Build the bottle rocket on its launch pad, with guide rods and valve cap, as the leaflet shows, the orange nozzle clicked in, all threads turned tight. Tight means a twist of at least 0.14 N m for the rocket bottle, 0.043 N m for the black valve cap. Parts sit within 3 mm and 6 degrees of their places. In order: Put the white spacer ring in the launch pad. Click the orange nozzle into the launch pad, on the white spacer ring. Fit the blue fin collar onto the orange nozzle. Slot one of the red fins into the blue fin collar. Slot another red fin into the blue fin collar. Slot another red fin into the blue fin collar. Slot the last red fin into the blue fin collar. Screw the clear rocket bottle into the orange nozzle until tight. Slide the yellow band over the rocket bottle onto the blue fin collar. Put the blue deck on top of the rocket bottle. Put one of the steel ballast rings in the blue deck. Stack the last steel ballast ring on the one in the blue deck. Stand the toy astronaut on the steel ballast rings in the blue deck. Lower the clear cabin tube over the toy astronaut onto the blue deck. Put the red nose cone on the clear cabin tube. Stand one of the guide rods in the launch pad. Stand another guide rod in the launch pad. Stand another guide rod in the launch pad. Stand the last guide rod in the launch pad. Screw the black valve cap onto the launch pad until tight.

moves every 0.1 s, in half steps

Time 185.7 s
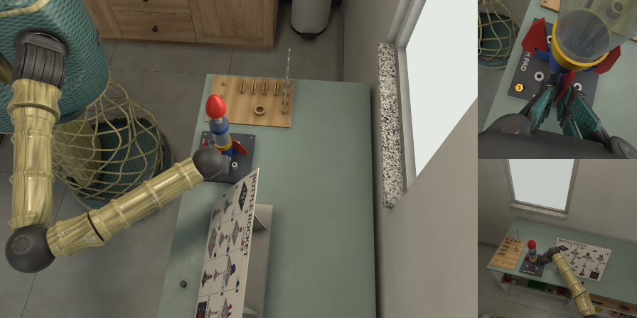C562 R470794399505591542599500488010e361738317

hold
hold
hold
hold
hold
R501500502
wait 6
R501500502500500500503
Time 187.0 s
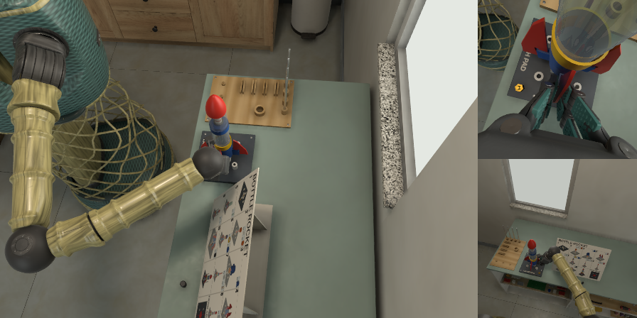C562 R470794399506591542599500487010e360738317

hold
R501500502500500500513
hold
R498498501
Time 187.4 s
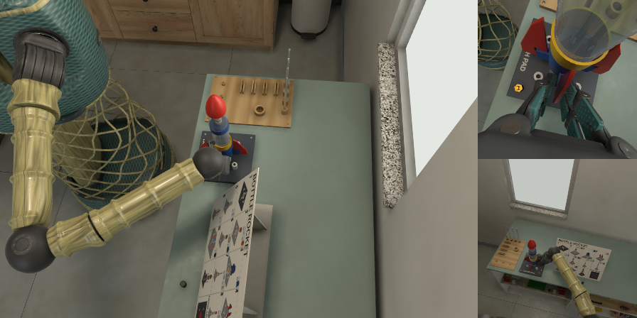C562 R470794399506591542599500487023e361738317

hold
R498492494
R497480484
R495468472
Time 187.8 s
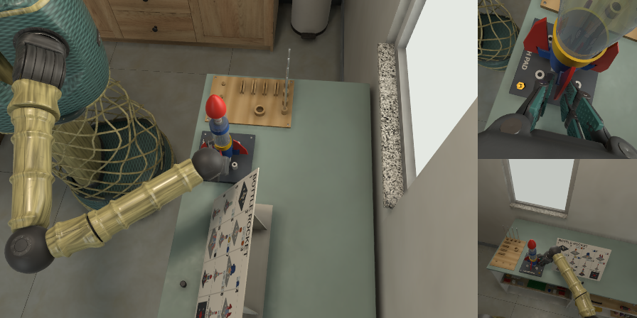C562 R470792397506591542599500487023e359740317

R495458464
R495454459
R495452458
R495446453498498501504e488522502
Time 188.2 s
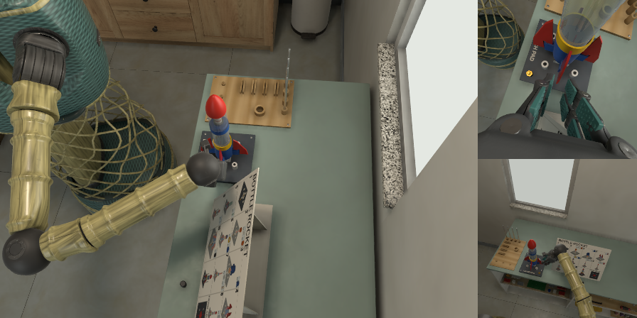C562 R469782388506590542599499487023e355745318

R495438447
R503428451
R517424463496498501500
R537428492494496500500
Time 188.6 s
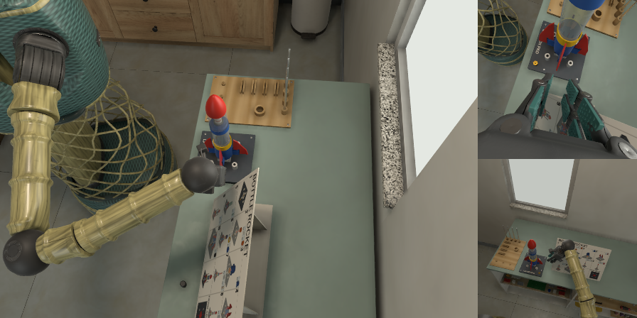C562 R470767377506591541599499488027e355745318

R557438528494496500500
R569454555492496501500
R572466573492496501500
R571472582491496499500
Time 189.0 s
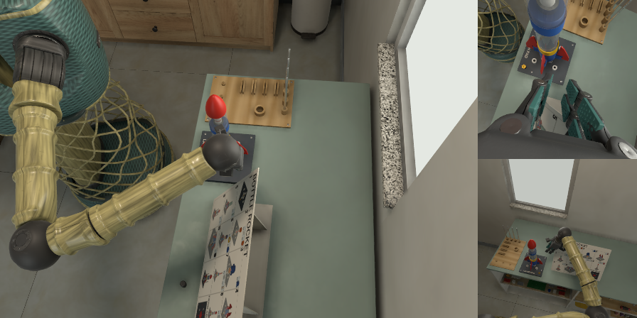C562 R484757386504593537600500491027e372722319

R570474585493496498500
R567474588493494498500
R565474588493494498500
R561476589493496498500
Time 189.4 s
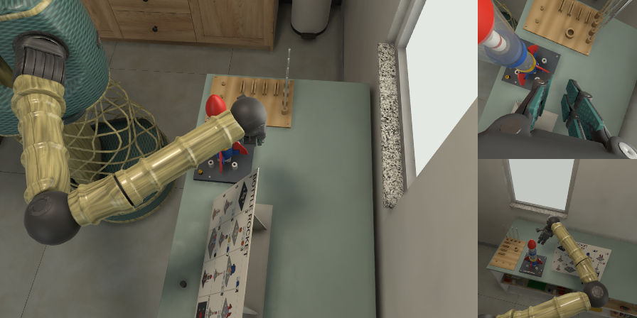C562 R497753401502595532600499495027e392697329

R558478588493496498500
R556478587495496497500
R551480586496496499500e570452559
R548482583496496499500e569456564
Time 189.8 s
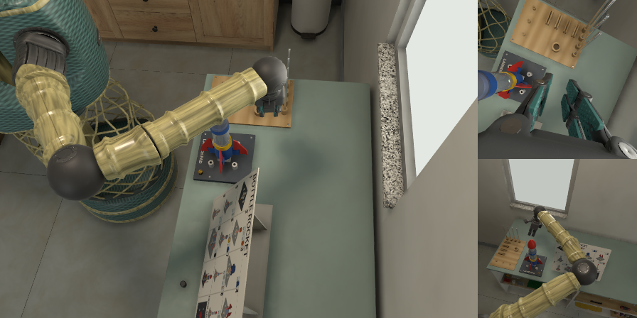C562 R511746425501596526600499499027e409682342

R546484582496496499500e569458568
R542480591496496499500
R541476598494496500500
R536484591493496498500
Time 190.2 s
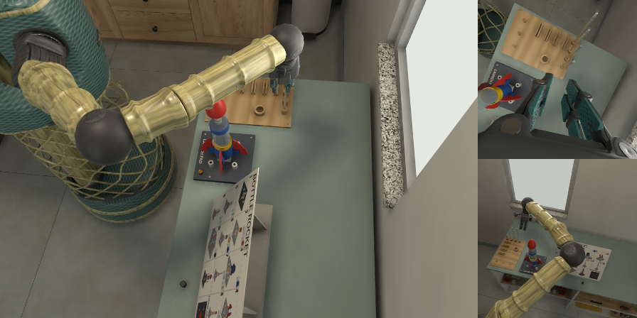C562 R519743441500597523600500502027e424672359

R530502572496496499500
R520520542
R509530516e516512511
R501528504e508516498
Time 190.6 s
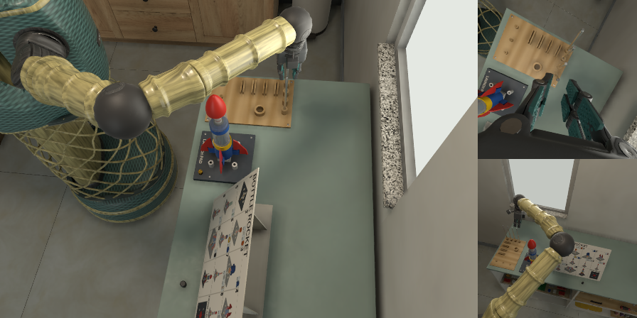C562 R525746455499598520600500505027e432670369

R498516501499500498500e503510495
R498506501
hold
hold
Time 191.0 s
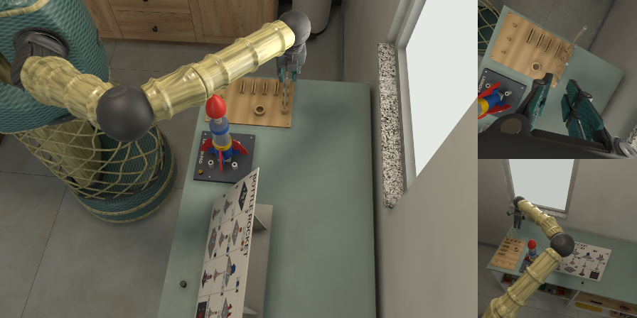C562 R525748455500598520600499505027e432671368

hold
hold
R500512500
R500526500
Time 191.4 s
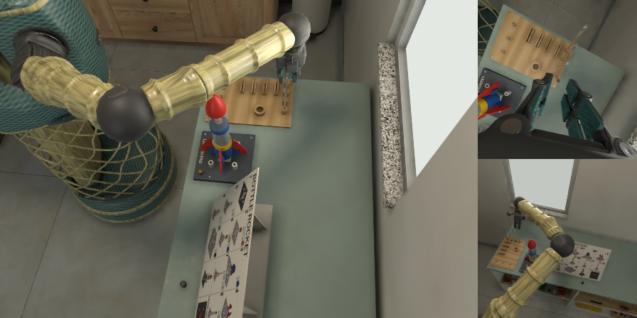C562 R525750455500598520600499505027e433672368

R500538500
R500540500
R498538501
R498532501
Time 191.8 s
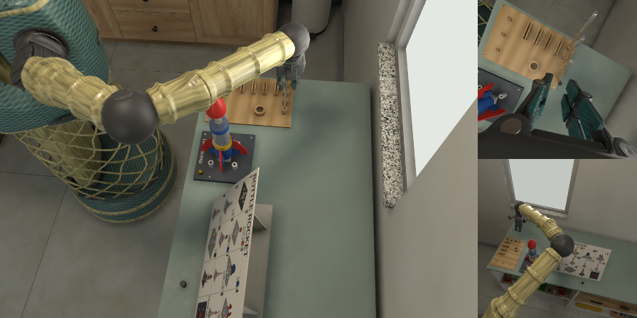C562 R525757454500598520600499505027e434674368

R498524501
R501514502
R501506502
hold
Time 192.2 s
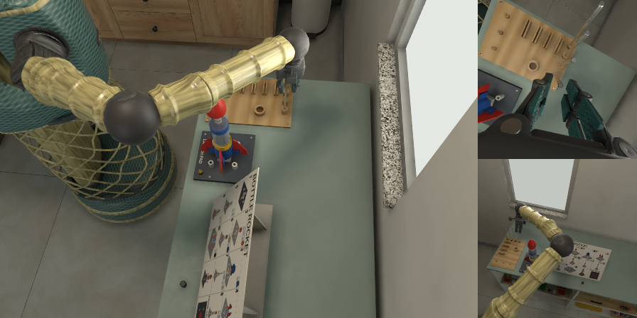C562 R525761454500598520600499505027e435675368

R498498501500500500472
hold
hold
hold
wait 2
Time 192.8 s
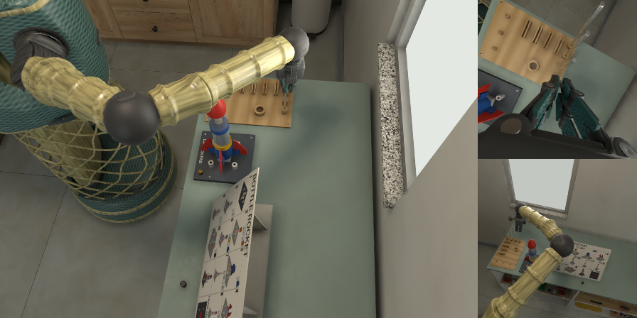C562 R525761454500598520600499505007e435675368

R499486503
R499472503e494498496
R499462503
R497462499
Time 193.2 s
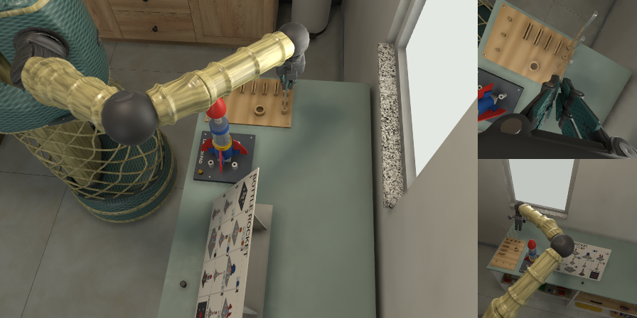C562 R525756455500598520600499505007e434674368

R495458491
R489456480500498500500
R474464454500496500500
R460478429500494500500
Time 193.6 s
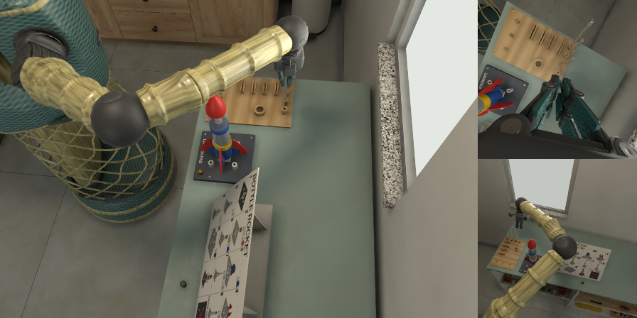C562 R522748449500598520600499506007e428672363

R453482414501492502500e442522431
R452484411501492502500e439530429
R452486411498492501500e436530434
R452486411498492501500
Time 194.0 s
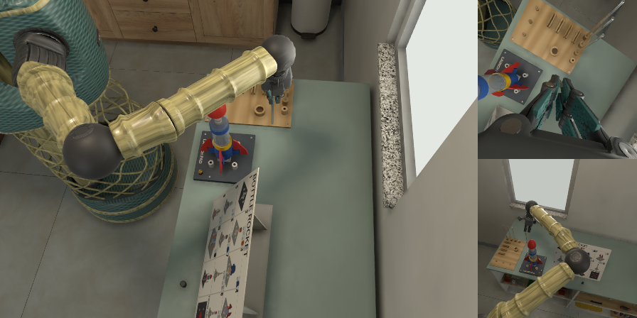C562 R512744430499598520599499512007e414678348

R451484413499492503500
R449486414499492503500
R440486419498492501500
R428486429498492501500
